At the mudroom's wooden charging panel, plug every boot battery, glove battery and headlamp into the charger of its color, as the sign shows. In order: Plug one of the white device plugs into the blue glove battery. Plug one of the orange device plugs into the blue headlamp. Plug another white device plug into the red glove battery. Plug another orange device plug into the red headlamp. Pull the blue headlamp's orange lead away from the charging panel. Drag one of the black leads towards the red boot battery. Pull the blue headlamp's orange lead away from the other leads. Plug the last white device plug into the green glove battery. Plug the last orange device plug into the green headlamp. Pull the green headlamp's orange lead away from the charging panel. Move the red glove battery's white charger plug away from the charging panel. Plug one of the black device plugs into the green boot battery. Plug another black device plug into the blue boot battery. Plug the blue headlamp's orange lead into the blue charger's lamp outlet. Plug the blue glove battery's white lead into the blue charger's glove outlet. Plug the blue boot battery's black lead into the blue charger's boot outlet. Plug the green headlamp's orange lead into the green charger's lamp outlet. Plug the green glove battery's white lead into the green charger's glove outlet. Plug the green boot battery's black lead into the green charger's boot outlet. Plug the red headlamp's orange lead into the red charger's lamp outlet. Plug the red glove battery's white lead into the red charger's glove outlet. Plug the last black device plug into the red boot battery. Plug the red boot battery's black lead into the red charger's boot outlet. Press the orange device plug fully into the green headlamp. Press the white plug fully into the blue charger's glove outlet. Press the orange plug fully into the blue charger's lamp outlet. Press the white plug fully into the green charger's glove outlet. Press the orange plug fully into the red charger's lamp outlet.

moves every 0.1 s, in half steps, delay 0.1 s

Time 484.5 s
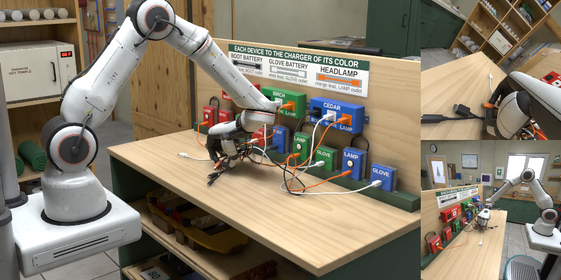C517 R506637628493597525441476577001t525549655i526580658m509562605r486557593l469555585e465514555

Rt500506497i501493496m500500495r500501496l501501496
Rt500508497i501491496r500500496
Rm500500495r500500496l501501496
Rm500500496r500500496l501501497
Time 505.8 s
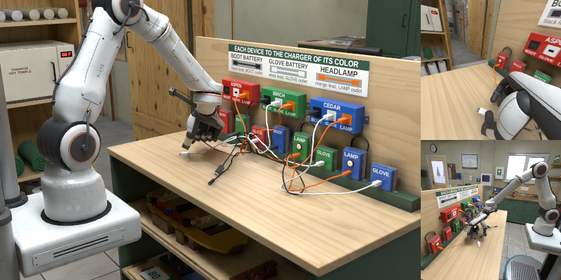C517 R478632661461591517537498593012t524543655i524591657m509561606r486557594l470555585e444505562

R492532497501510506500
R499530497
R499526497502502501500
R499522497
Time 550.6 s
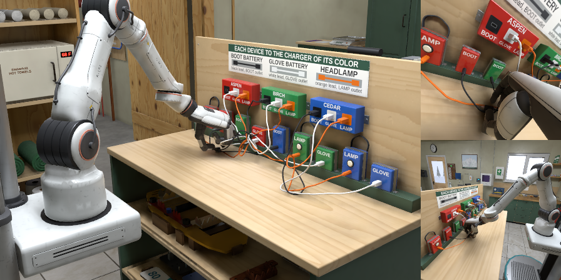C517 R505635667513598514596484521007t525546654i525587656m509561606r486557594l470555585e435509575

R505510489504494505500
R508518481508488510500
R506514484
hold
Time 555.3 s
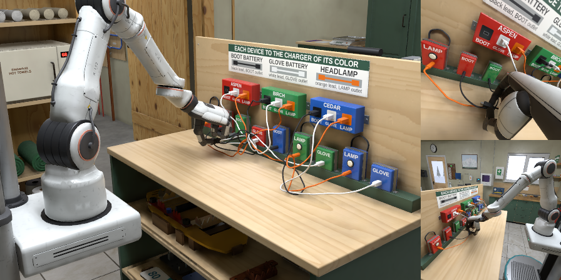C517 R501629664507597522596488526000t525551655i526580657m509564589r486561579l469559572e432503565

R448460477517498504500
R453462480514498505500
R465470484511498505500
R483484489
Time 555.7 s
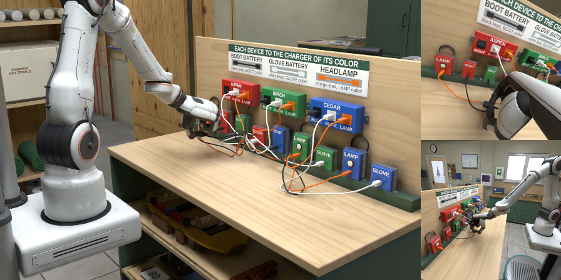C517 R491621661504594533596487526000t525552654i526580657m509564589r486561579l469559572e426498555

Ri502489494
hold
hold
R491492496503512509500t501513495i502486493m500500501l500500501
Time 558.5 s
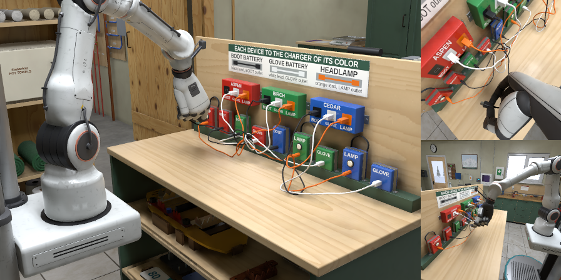C517 R480600671468559574554576464000t524553654i526580657m509564590r486561579l469559572e428498552

R518476524516518530500
R519478522516518530500
R522478522516516530500
R522480522517516528500
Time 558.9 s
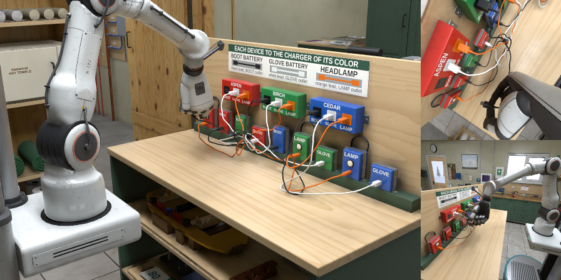C517 R484595677467542585530590467000t524553654i526580657m509564590r486561579l469559572e433500555

R522482522519514529500
R523484520518514531500
R525486520518514531500
R527488521519516529500
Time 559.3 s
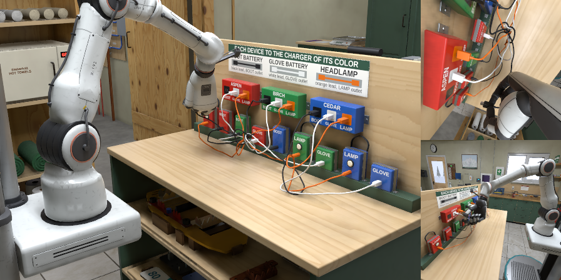C517 R489591683470524592505597477000t524553654i526580657m509564589r486561579l469559572e439502558

R528492519520514528500
R528490519518512524500
R528492516512510518500
R516494508508504510500
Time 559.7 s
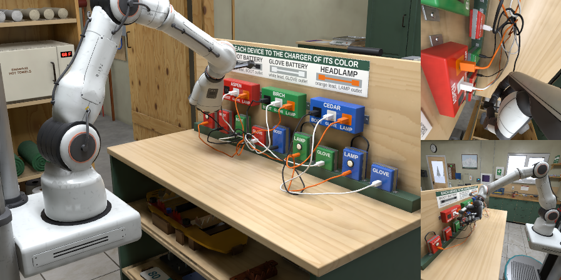C517 R496588688476508597486598488000t524553654i526580657m509564589r486561579l469559572e445505562

hold
hold
hold
hold
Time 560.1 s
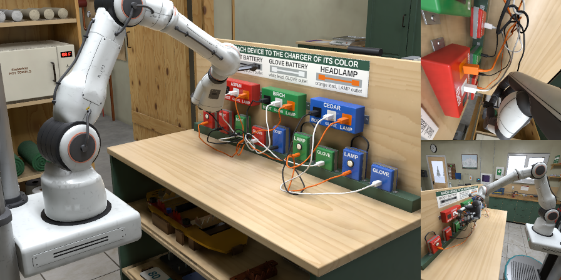C517 R497588689476506597485598490000t524553654i526580657m509564589r486561579l469559572e446506562

hold
R498498499
hold
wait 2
R517498511500502500500
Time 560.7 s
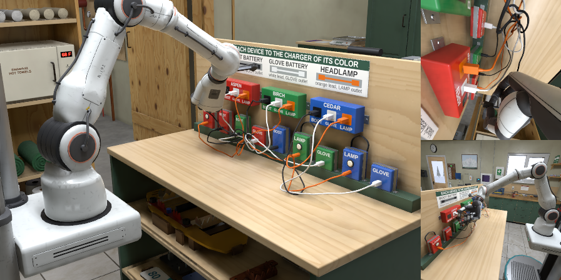C517 R496588689476506597485598490000t524553654i526580657m509564589r486561579l469559572e446506562

R535498523
R528498519
hold
R499496497
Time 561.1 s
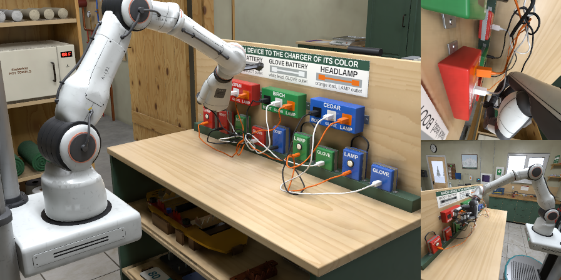C517 R501588693476506597484598490000t524553654i526580657m509564589r486561579l469559572e449509565

R499496497500502500500
hold
hold
R509498504
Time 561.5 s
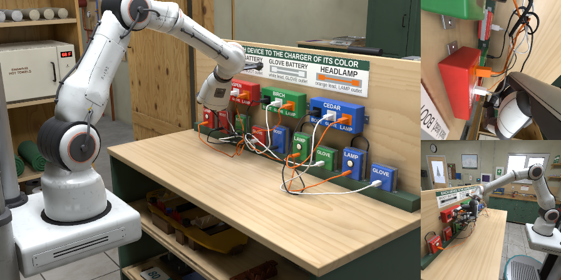C517 R502588693477506597484598490000t524553654i526580657m509564589r486561579l469559572e449509565

R519498511
R518498510
R511496505
R503494502
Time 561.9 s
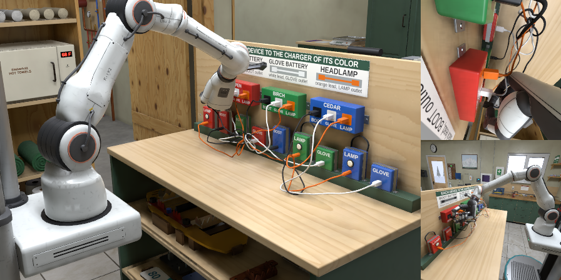C517 R505588695477506597484598490000t524553654i526580657m509564589r486561579l469559572e452511567

hold
hold
R499498497
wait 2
R501498498
R503498499
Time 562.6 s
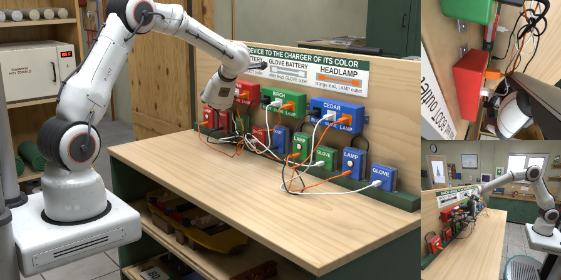C517 R505588695477506597484598490000t524553654i526580657m509564589r486561579l469559572e452511567

R504496501
R503498502501498498500
R505498503
hold
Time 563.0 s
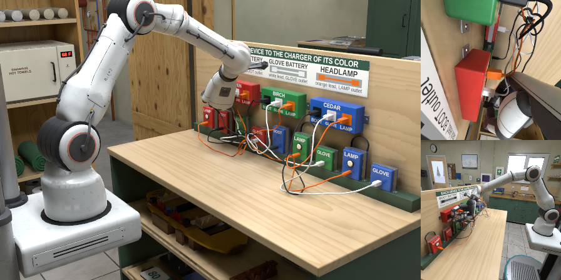C517 R506588696476506597485598490000t524554654i526580657m509564589r486561579l469559572e453512568

hold
hold
R504498501504500501500t505529483i506471480r499501500
R506498502506500502500m500500499
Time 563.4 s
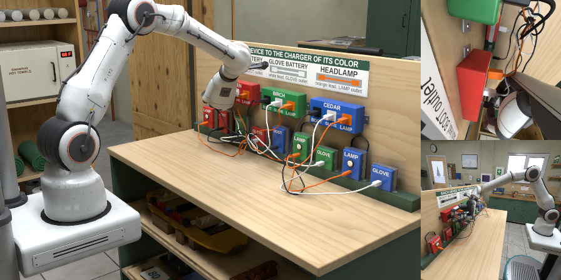C517 R506588696477505597484598491000t524554653i526580657m509564589r486561579l469559572e453512568

R507498500499500497500
R509496501494500494500
R509496501
R512496501502500501500
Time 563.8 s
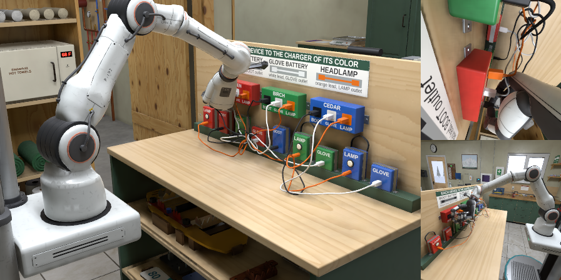C517 R506588696477507597486599490000t523554653i526580657m509564589r485561580l469559572e452512568

hold
hold
hold
R511496498
hold
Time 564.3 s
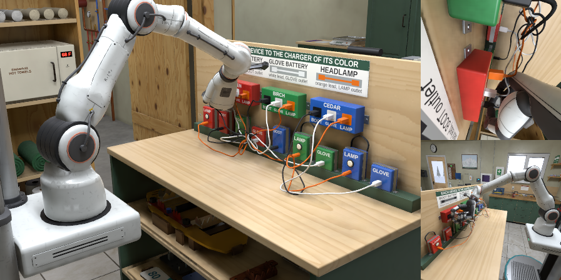C517 R506588696477506597485598491000t523554653i526580657m509564589r485561580l469559572e453512568

R513496499504498501500
R516496501506500502500i506470479
R516496501503500499500
R516496501498500496500
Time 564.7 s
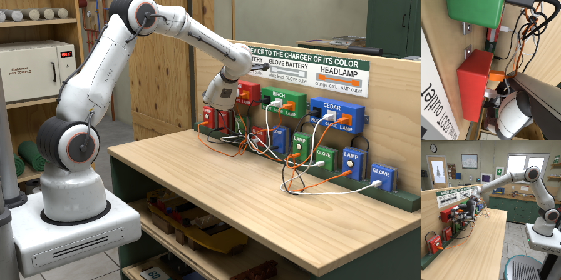C517 R507588696477503597483598493000t522554653i526580657m509564589r485561580l469559572e454512568

hold
hold
R518496502
R519496503
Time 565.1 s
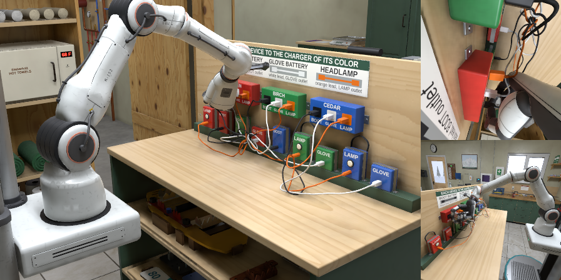C517 R507588696477505597485598491000t522554653i526580657m509564589r485561580l469559572e453512568

R521496505
R523496506
hold
hold
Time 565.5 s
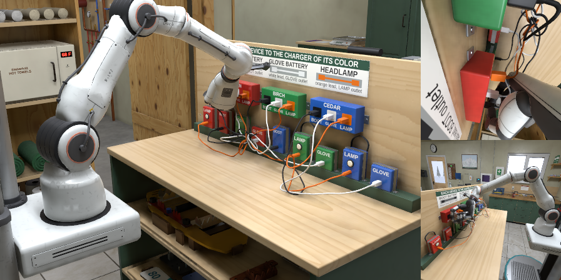C517 R508588697478505597484598492000t520555653i526580657m509564589r485561580l469559572e454513569

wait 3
R517496504
R520496506
hold
hold
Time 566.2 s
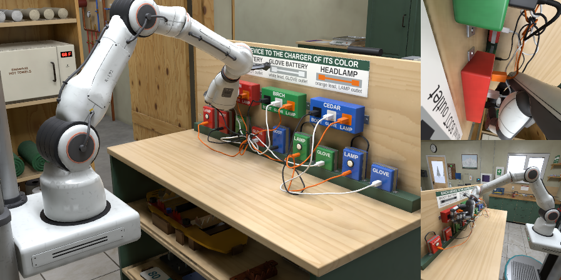C517 R508588697478505597484598492000t520555653i526580657m509564589r485561580l469559572e454513569

hold
R511496498
R503496492
R503496492t508520489i505477485m500499504r500499502l501499502
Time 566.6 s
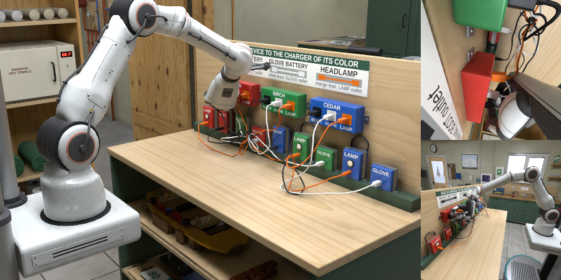C517 R508588697478505598484598492000t520555653i526580657m509564589r485561580l469559572e454512568

Rt505505497i501493494m500497510r501496505l501497508
Rt504495501i500504499m499501511r500497511l501498507
Rt503493501i499506499m499501507r500498507l501498509
R503498495t502493502i499505500m500501505
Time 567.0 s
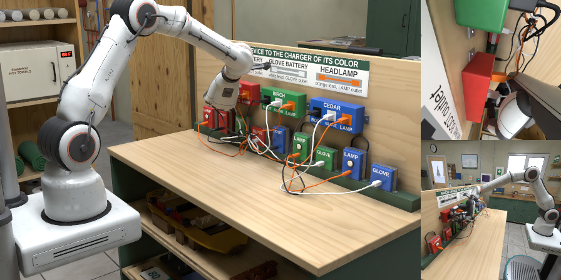C517 R509588696478505597485598492002t524550654i526584656m509563600r486557589l469556581e454512568

Ri499504500m500500503r500500503
Rt500499500m500500503r500500504l500500502
Rt500501500i500501500r500500505
Rm500499502r500500504
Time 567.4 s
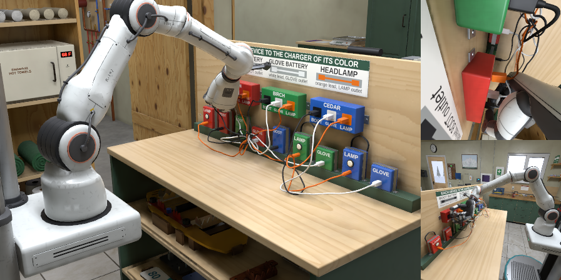C517 R509588696478505597485598492008t524547655i525588656m509563603r486557593l469555585e454512568

Ri500499500r500500503
Rm500499502
Ri500498500
R500498493
R497498486i500498500r500500499
R496498478
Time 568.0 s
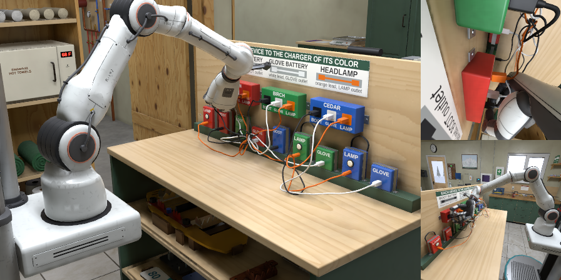C517 R508588696478505597485599492005t525547655i525587657m509562606r486557596l469555585e453512568

R494498469i500498500r500501498
R495496465i500499500
R492490466
R486482467
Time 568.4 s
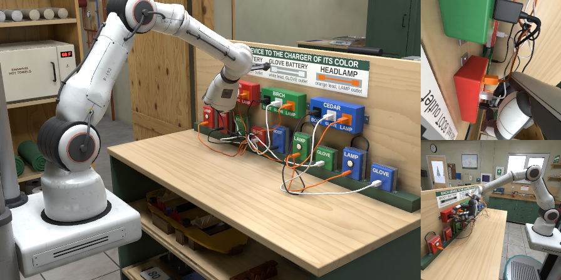C517 R507588690477505597485599492005t525548655i525586657m509562606r486558594l469555585e451509564

R479476467
R474468463r500499500
R464460461
R456458461
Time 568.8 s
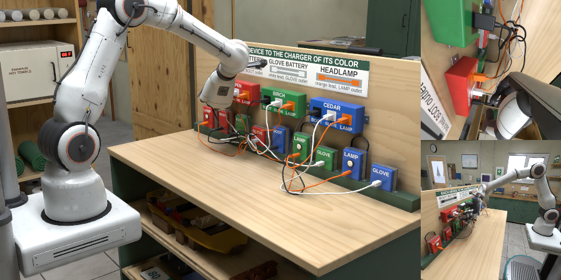C517 R503582683477505597485599492005t525548655i525586657m509562606r486557594l469555585e445504557

R469472474
R488488489
Rm499501500
hold
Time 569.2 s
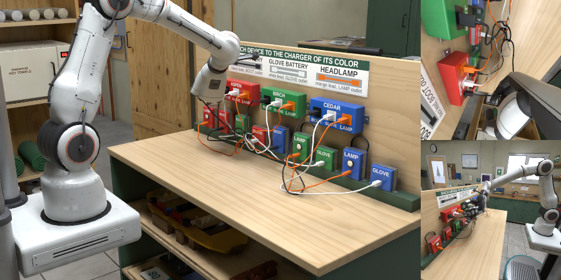C517 R498578679477505597486599492005t525547655i525586657m509562606r486557594l469555585e441501554

Rm500501500
hold
R501496496
R505482489
R508464481
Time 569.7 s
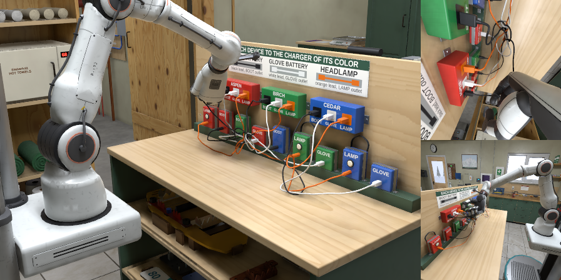C517 R498577679477505597485599492005t525547655i525586657m509562605r486557594l469555585e441501553

R506444477
R501430477m500500501
R496420478
R492420480
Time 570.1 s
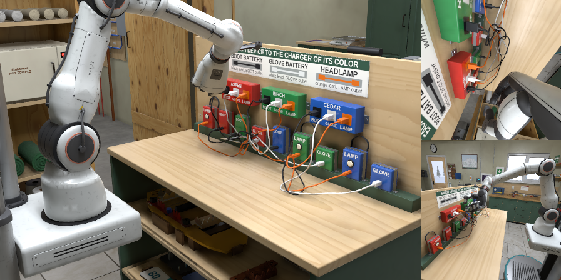C517 R499565675477505597485599492005t525547655i525586657m509562606r486557594l469555585e437499549

R493446486
hold
hold
hold
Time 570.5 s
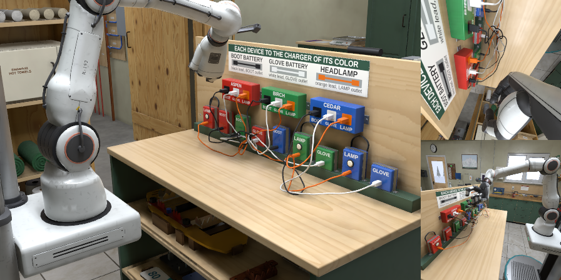C517 R498556672477505597485599491005t525547655i525586657m509562606r486557594l469555585e434498547

hold
hold
R504500483493498493500t500495500i499505500
R510504468484498484500t499489500i498511499
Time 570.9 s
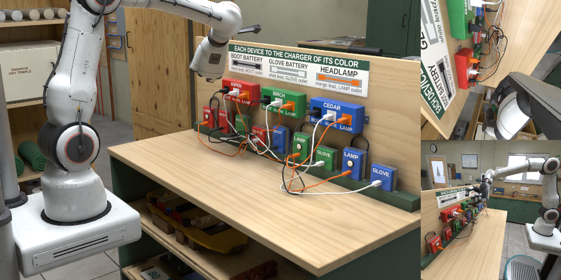C517 R498557671477507597487599489007t524546655i525587657m509562606r486557594l469555585e434498547

R511502459479498481500t499485501i498515501
R512504457477498480500t496484511i497516511m500500499
R512504457477498480500t497486517i498516521
R512506457477500480500t501484518i499515517
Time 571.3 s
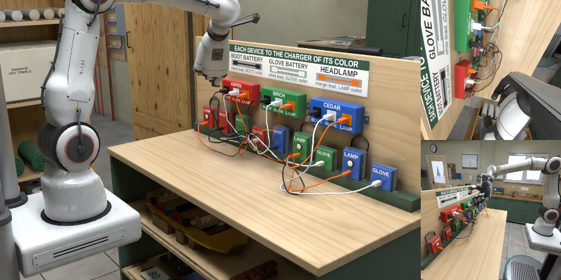C517 R501559662477526594502596474038t521526666i521609670m509562605r486557594l469555585e431497544

R511506459476500479500t502484510i500513507
R511506459476500479500t500484504i500515501
R512506457476500479500t501482501i500517500
R512506457476500479500t501482500i500518500
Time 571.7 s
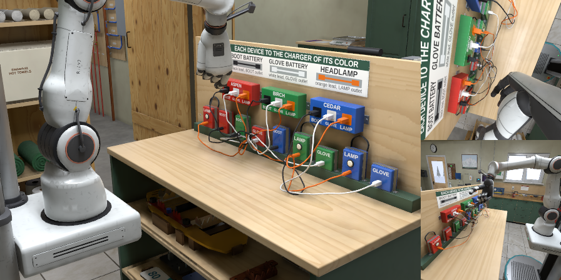C517 R505562653483545588516589458070t522505677i521630678m509562605r486557594l469555585e427496541

R511506459475500480500t499482499i500514500
R511506459475500480500t498486498i500512498
R511506459476500479500
R511506459477500480500
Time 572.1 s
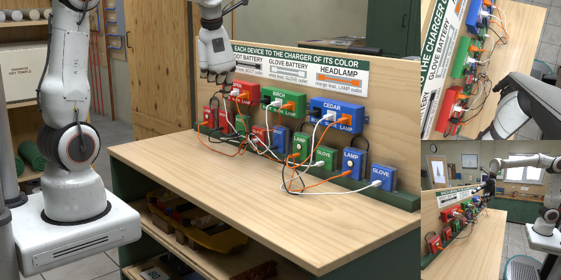C517 R508564644491562578529577443096t521485675i521644678m509562605r486557594l469555585e424495539

R511506459477500480500
R511506459476500479500
R511508459476500479500
R511508459476500479500
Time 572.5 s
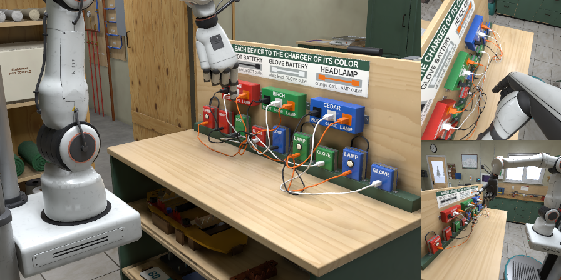C517 R511566635501574567540561432097t521484675i521643678m509562605r486557594l469555585e421495537

R512508457476498479500
R511508459476498479500
R512508460476500479500
R512506460476500479500
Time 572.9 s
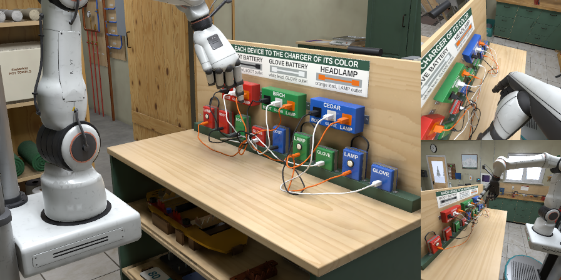C517 R514569625513584553549541423097t521484675i521643678m509562605r486557594l469555585e419495535

R511506462476498479500
R510508461476498479500
R510510461477496480500
R511510459477496480500
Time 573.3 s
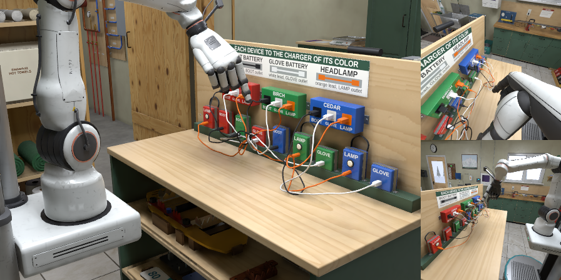C517 R518571616525589538556519419097t521484675i521643678m509562605r486557594l469555585e417494534

R511508459477496477500
R510506463480498479500
R506504477486498488500
hold
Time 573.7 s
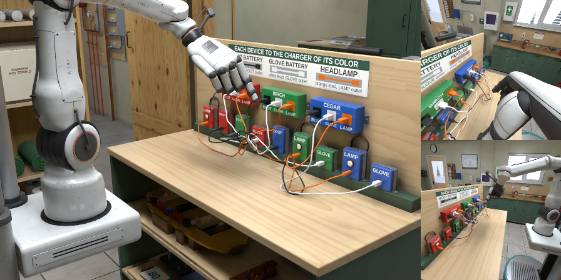C517 R520572608536590527559500420097t521484675i521643678m509562605r486557594l469555585e416494532

R501500498
hold
hold
hold
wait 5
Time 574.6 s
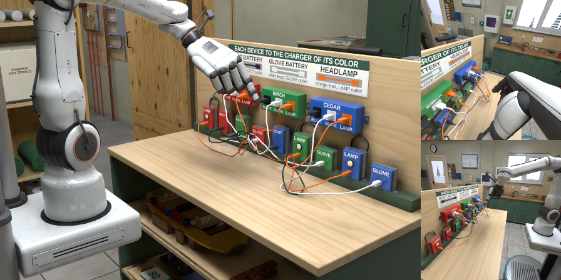C517 R520572608536590526559500420097t521484675i521643678m509562605r486557594l469555585e416494532

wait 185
R503510495t500509502i500499500
R508520491t500514502i500494500
R512526489502502501500t500516501i500492500
R512526489t500511500i500492499
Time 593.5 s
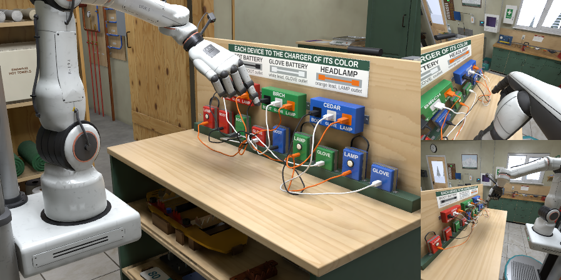C517 R522576607535590526559500419079t522498677i521635679m509562605r486557594l469555585e417494533

R512526489t500510499i500491499
R509524490503500499500t500512500i500490500
R509522490t500512500i500489500
R511522491502502501500t500511500i500488500
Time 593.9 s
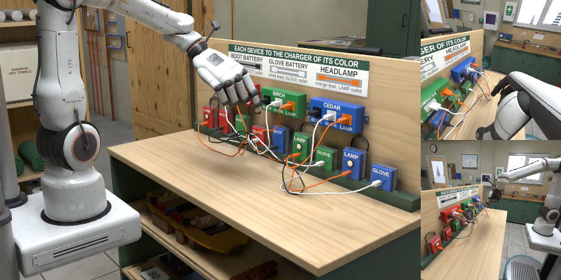C517 R524582605535589528559502419058t522513677i521622678m509562605r486557594l469555585e418494534

R512522493t500510496i500489497
R510522492t500509491i500488488
R510522492t501510483i502488480
R510522492t500506487i502490483
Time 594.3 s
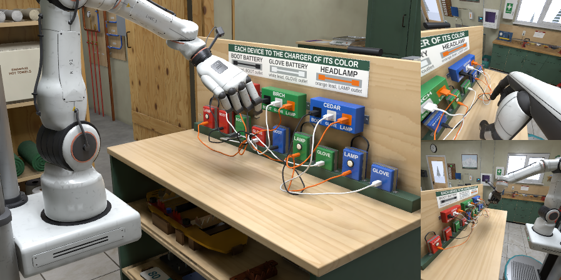C517 R527587604535590528558502419034t522527666i522604665m509562605r486557594l469555585e419495536

R511522495502502501500t501503491i502491491
R509522497t501507494i501490498
R509520497t502512495i501489500
R509520497i500495500
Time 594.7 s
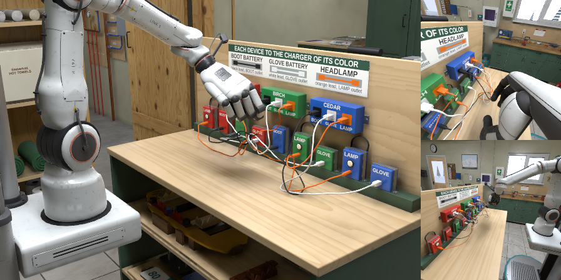C517 R529592604534590528558503418019t523536655i524591657m509562605r486557594l469555585e422495538

R509520497502502501500t501506499i501495500
R509520497t500506500i500496500
R511518498t500498500i501497499r500500499l501500499
R511518498t501507497i502489495m500500497r500501497l501501497
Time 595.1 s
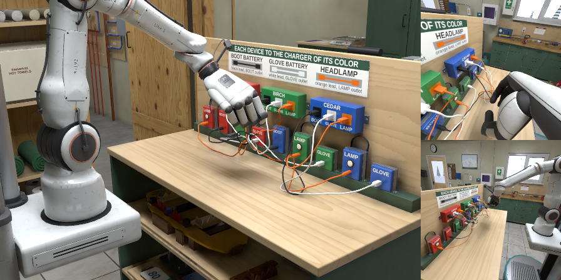C517 R531596603534590528557504418009t524544654i525587657m509562605r486557594l470555585e424495540

R511518498503500499500t500502500i500499500m500500501r500501500l501500500
R511520498t500504501r500500501l500500501
R510518499502500501500t500504499i500498499m500500501r499500500l500499500
R510518499t501512495i502488494m500499495r500500496l500500496
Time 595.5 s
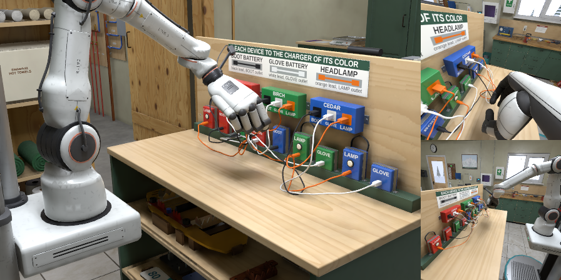C517 R534601604534589529557505418003t525548654i526584656m509562605r486557593l470556584e426496543

R510518499502502501500t500500501i500502501m500500501r500500501l500500501
R510518499m500500502r500500502l500500502
R512516501
R511516502i499502501
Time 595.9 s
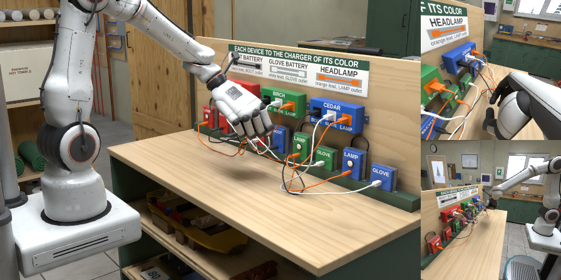C517 R536605604533590529556506417003t525549655i526585656m509562605r486557594l469555585e429497545

R511516502
R512516501502502501500
R513516502
R512516503
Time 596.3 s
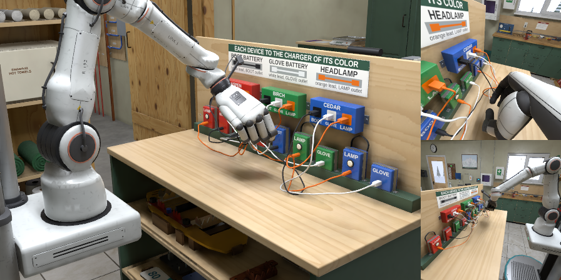C517 R539609605533590530555507417004t524548655i525585657m509562605r486557594l469555585e433498548

R514516505502500501500
R514516505
R517516504
R517518504
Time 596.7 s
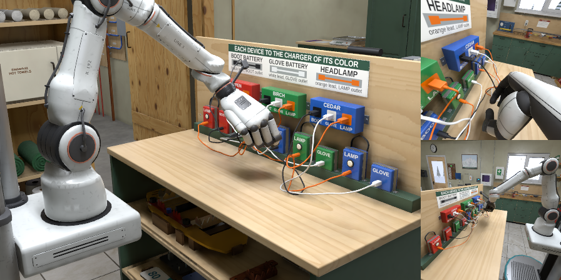C517 R542613606532590530555508417004t524548655i525585657m509562605r486557594l469555585e436499551

R520518506
R522518507
R522518507
R522518510
